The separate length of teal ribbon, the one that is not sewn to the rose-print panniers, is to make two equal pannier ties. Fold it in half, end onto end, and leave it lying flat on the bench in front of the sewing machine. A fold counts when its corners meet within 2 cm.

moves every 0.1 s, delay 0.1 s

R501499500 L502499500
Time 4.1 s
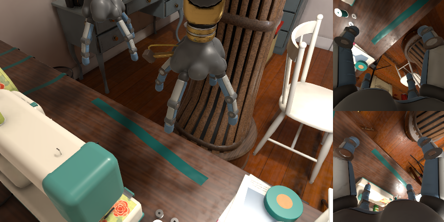C544 R452601437500600500580500440195t500390679i609500679m500609679r391500679e440537540 L517601364500600500420500560195t500610679i610500679m500390679r390500679e535536467

R502502500 L501502500
R502508501e500508498 L501508501e499507498
R502515501e499516499 L502515501e499516498
R501521500e500521498 L502521500e500521498
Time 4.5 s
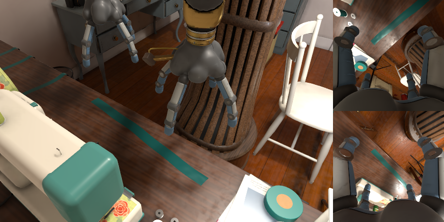C544 R452604437500600500580500440195t500390679i609500679m500609679r391500679e440538540 L517604364500600500420500559195t500610679i610500679m500390679r390500679e535537467

R501524500e501521498 L501524500e500521497
R501523500e501521499 L501524500e500520498
R501519500e500520499 L501520500e499519498
R502518501e499519498 L501518501e499519498
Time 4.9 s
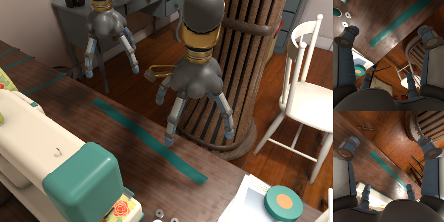C544 R452614437500600500580500440195t500390679i609500679m500609679r391500679e440548540 L517614364500600500420500559195t500610679i610500679m500390679r390500679e536547467

R502518501e499519498 L502518501e499519498
R501518500e500520498 L502518500e499519498
R501518500e499520498 L501518500e499519497
R502514500e498519498 L501514500e498518498
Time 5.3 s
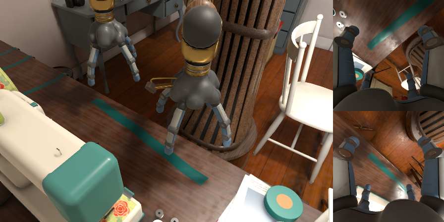C544 R452623437500600500580500440195t500390679i609500679m500609679r391500679e440557540 L517623364500600500420500560195t500610679i610500679m500390679r390500679e536556467

R502506500e498512498 L501507500e497511498
hold
R501499501
hold
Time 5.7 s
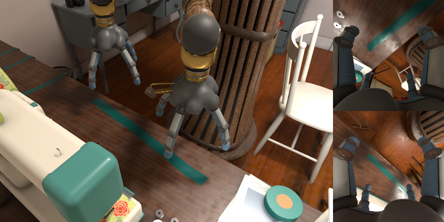C544 R452626437500600500580500440195t500390679i609500679m500609679r391500679e439562540 L517625364500600500420500560195t500610679i610500679m500390679r390500679e535561467

hold
hold
Ri504500499r496500499
Ri514500494r486500494
Ri521500489r479500489
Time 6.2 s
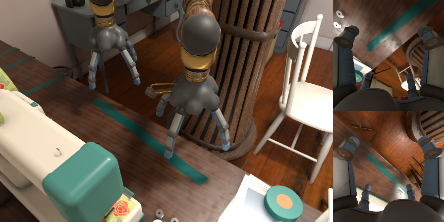C544 R452626437500600500580500440195t500390679i612500678m500609679r388500678e439562540 L517626364500600500420500560195t500610679i610500679m500390679r390500679e535561467

Ri524500486r476500486
Ri518500489r482500489
Ri513500491r487500491
Ri510500492r490500492
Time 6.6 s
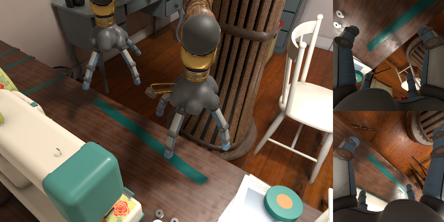C544 R452626437500600500580500440195t500390679i638500664m500609679r362500664e439562540 L517626364500600500420500560195t500610679i610500679m500390679r390500679e535561467

hold
Rt500501500i504500496m500498500r496500496
Rt500506502i502500497m500490503r498500497
Rt500526508i501500499m500483505r499500499
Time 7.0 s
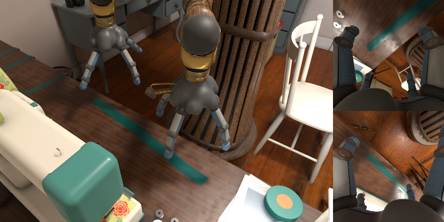C544 R452626437500600500580500440195t500391679i645500658m500608679r355500658e439562540 L517626364500600500420500560195t500610679i610500679m500390679r390500679e535561467

Rt500526507i498500501m500483504r502500501
Rt500527505i496500502m500483503r504500502
Rt500527503i497500502m500483503r503500502
Rt500527501i497500502m500483502r503500502
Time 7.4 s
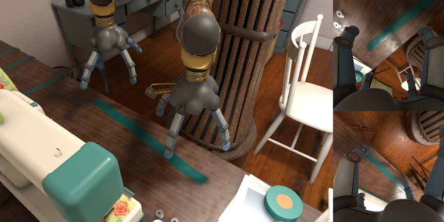C544 R452626437500600500580500440145t500423687i642500659m500587684r358500659e439562540 L517626364500600500420500560195t500610679i610500679m500390679r390500679e535561467

Rt500523499m500483501
Rt500514498m500483500
Rt500511496m500483499
Rt500510496m500483499
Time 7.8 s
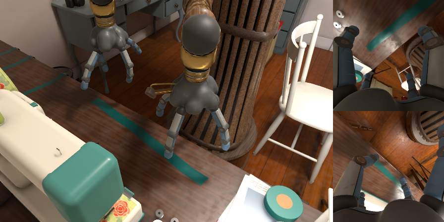C544 R452626437500600500580500440096t500450687i641500660m500566686r359500660e439562540 L517626364500600500420500560195t500610679i610500679m500390679r390500679e535561467

Rt500510495m500483498
Rt500509495m500483497
Rm500485496
Rt500503498m500489496
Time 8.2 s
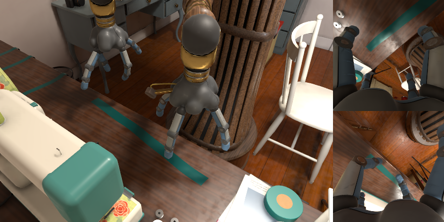C544 R452626437500600500580500440062t500464680i641500660m500545683r359500660e439562540 L517626364500600500420500560195t500610679i610500679m500390679r390500679e535561467

Rm500492496
R502499501m500495498
hold
R502499500m500499500
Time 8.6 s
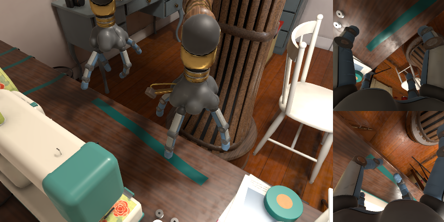C544 R452626437500600500580500440050t500465679i641500660m500535679r359500660e440562540 L517626364500600500420500560195t500610679i610500679m500390679r390500679e535561467

hold
hold
R494501496500501500500 L508492496
R486503492500502500500 L516484491
R479506487500503501500 L525478484
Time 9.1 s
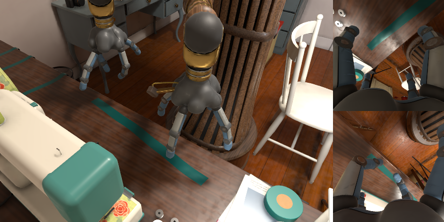C544 R450626436500600500580500440050t500465679i641500660m500535679r359500660e439562540 L519623362500600500420500559195t500610679i610500679m500390679r390500679e535561466

R475511484500504501500 L532474478
R474515484500504500500 L537476475
R477517486499504501500 L539479474e498494470
R483515490499503501500 L540482474e490485469
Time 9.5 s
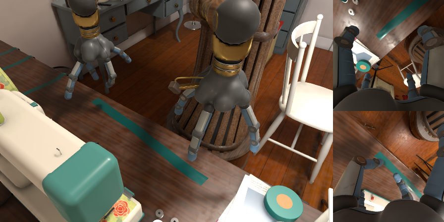C544 R439632429501600501576500435050t500465679i641500660m500535679r359500660e438560534 L532613352500600500420500560195t500610679i610500679m500390679r390500679e534560457

R491511495 L541485474e490482467
R497506499 L541488473e490480464
L540490474e495483464
R501499500 L531493480
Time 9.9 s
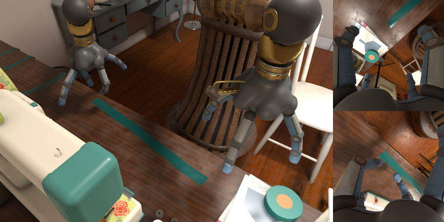C544 R435637427500600500575500434050t500465679i641500660m500535679r359500660e438560531 L549607340500600500420499560195t500610679i610500679m500390679r390500679e530553442

L522496486
L511498493
hold
hold
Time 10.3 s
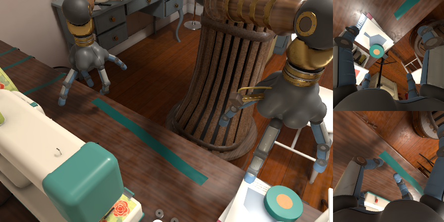C544 R435637427500600500575500434050t500465679i641500660m500535679r359500660e438560532 L557605334500600500420500560195t500610679i610500679m500390679r390500679e531551434

hold
hold
L503500500
hold
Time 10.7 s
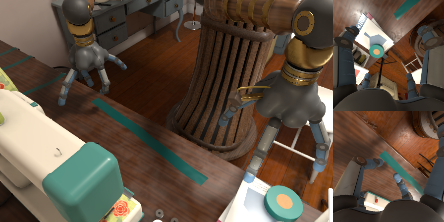C544 R434637427500600500575500434050t500465679i641500660m500535679r359500660e438560532 L557605334500600500420500560195t500610679i610500679m500390679r390500679e531551434

L502499501
hold
hold
hold
R501509500
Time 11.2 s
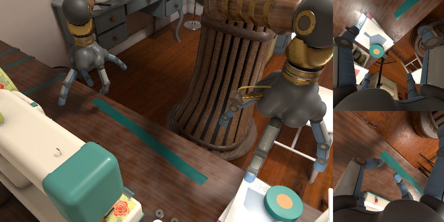C544 R434637427500600500575500434050t500465679i641500660m500535679r359500660e438560532 L557605334500600500420500560195t500610679i610500679m500390679r390500679e531551434

R501519500
R501528500
R500531500
R500526500
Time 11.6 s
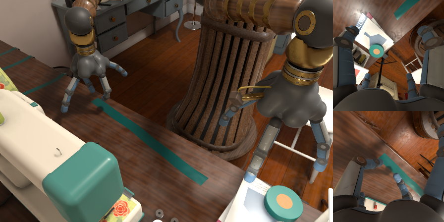C544 R434647427500600500575500434050t500465679i641500660m500535679r359500660e440562531 L557605334500600500420500560195t500610679i610500679m500390679r390500679e531551434

R501517500
R501511500
R501507500
R501503501
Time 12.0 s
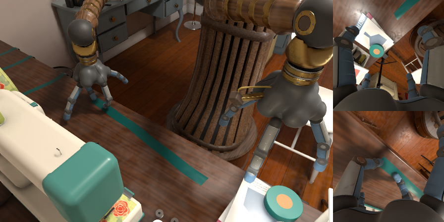C544 R434654427500600500575500434049t500466679i641500660m500534679r359500660e443564529 L557605334500600500420500560195t500610679i610500679m500390679r390500679e531551434

hold
hold
R501498501
R502494501
R502494499
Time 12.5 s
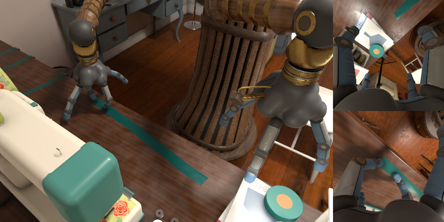C544 R434654427500600500575500434049t500466679i641500660m500534679r359500660e443565529 L557605334500600500420500560195t500610679i610500679m500390679r390500679e531551434

R503497499
R503501499
R502504500
R501504500
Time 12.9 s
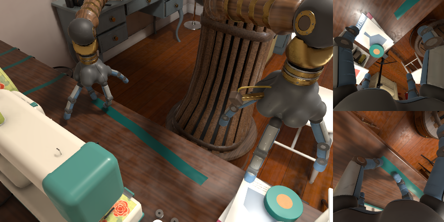C544 R435653426500600500575500434050t500465679i641500660m500535679r359500660e443565529 L557605334500600500420500560195t500610679i610500679m500390679r390500679e531551434

R501502500
R501502501
hold
L501500500
hold
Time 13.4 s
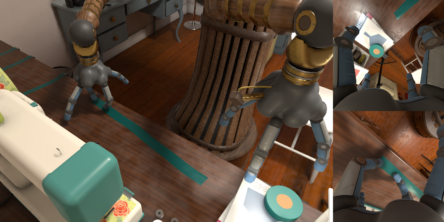C544 R435654426500600500575500434049t500466679i641500660m500534678r359500660e443565529 L557605334500600500420500560195t500610679i610500679m500390679r390500679e531551434

Rt500502500i505500497m500498500r495500497
Rt500504500m500496500
hold
Rt500504501m500496501
Rt500503501m500497501
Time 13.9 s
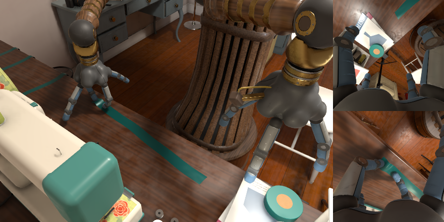C544 R435654426500600500575500434041t500470678i646500657m500530678r354500657e443565529 L557605334500600500420500560195t500610679i610500679m500390679r390500679e531551434

Rt500504501m500496501
Rt500505500m500496500
Rt500505500m500496500
Rt500504500m500496500
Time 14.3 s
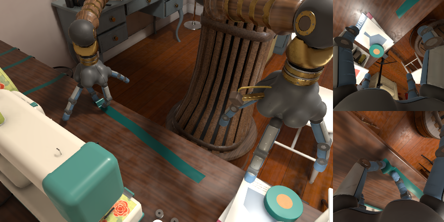C544 R435654426500600500575500434029t500476678i646500657m500525678r354500657e443565529 L557605334500600500420500560195t500610679i610500679m500390679r390500679e531551434

Rt500504501m500496501
Rt500503501m500497501
Rt500504501m500496501
Rt500504500m500496500
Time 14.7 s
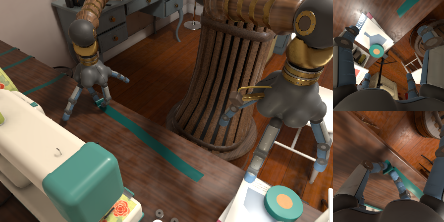C544 R435654426500600500575500434018t500482679i646500657m500520679r354500657e443565529 L557605334500600500420500560195t500610679i610500679m500390679r390500679e531551434

Rt500505500m500496500
Rt500504500m500496500
Rt500504501m500496501
Rt500503501m500497501
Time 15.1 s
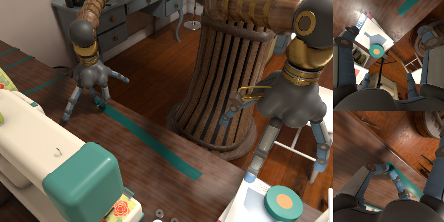C544 R435654426500600500575500434005t500489678i646500657m500514678r354500657e443565529 L557605334500600500420500560195t500610679i610500679m500390679r390500679e531551434

Rt500504501m500496501
Rt500504500m500496500
Rt500501499m500499499
Rt500513493i498500502m500483490r502500502
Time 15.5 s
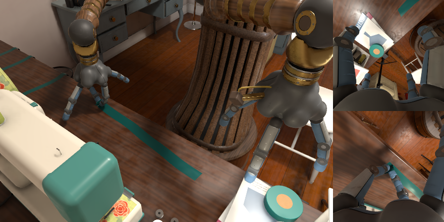C544 R435654426500600500575500434000t500492680i646500657m500512680r354500657e443565529 L557605334500600500420500560195t500610679i610500679m500390679r390500679e531551434

Rt500523485i496500504m500469478r505500504
Rt500529479i492500506m500459468r508500506
Rt500529479i492500506r508500506
Ri492500506r508500506
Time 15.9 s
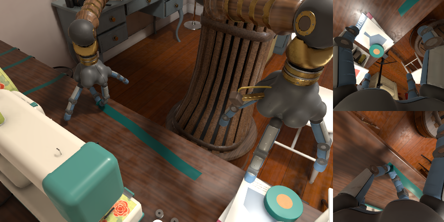C544 R435654426500600500575500434000t500493679i640500662m500512679r360500662e443565529 L557605334500600500420500560195t500610679i610500679m500390679r390500679e531551434

Ri492500505r508500505
Ri492500505r508500505
Ri492500505r508500505
Ri493500504
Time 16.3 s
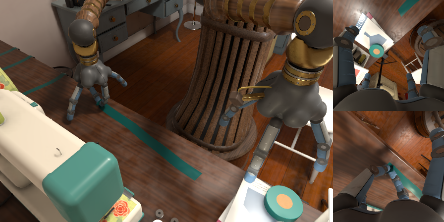C544 R435654426500600500575500434000t500493679i630500668m500512679r370500668e443565529 L557605334500600500420500560195t500610679i610500679m500390679r390500679e531551434

R501500501i493500504r506500504
R501497501i494500504r506500503
R499491503i495500503r506500503e495495500
R496485505i494500503r505500503e492493503
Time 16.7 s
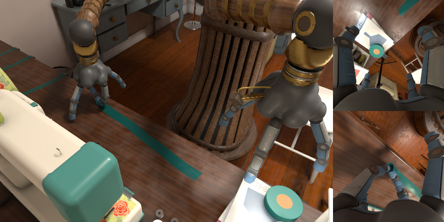C544 R435653427500600500575500434000t500493679i623500673m500512679r377500673e443565529 L557606334500600500420500560195t500610679i610500679m500390679r390500679e531551434

R491480510i494500503r504500502
R486477515r504500503
R485480515r504500502
R489487511
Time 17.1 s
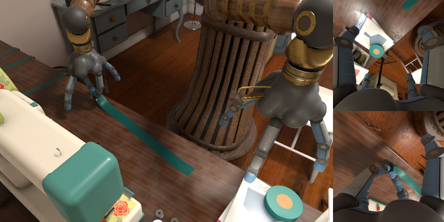C544 R429645432500600500575500434000t500493679i616500676m500512679r382500676e439562534 L557605334500600500420500560195t500610679i610500679m500390679r390500679e531551434

R495493506
hold
hold
hold
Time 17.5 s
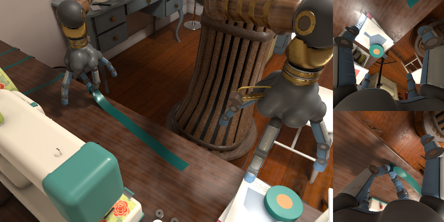C544 R427642434500600500575500434000t500493679i616500677m500512679r385500677e438561537 L557605334500600500420500560195t500610679i610500679m500390679r390500679e531551434

hold
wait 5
R502498500
R506493496
R511486491
